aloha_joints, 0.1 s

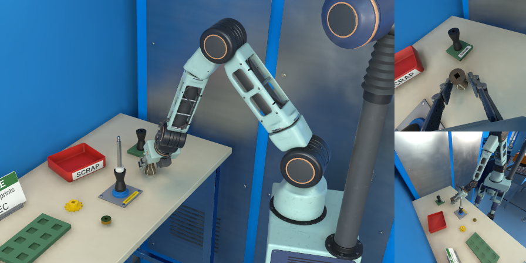R joints 14 36 -6 125 -125 26 -21, 498 -286 888, 37 -56 -74, -84 -55 0, 47. Torso joints 370. Base. Camera 133 1187 1865, 13 -86 -49, -99 -17 4
[0.250, 0.634, -0.104, 2.175, -2.175, 0.451, -0.358, 0.34, 0.370, 0.000, 0.000, 0.000]

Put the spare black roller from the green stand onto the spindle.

[0.224, 0.592, -0.113, 2.207, -2.139, 0.449, -0.381, 0.34, 0.370, 0.000, 0.000, 0.000]
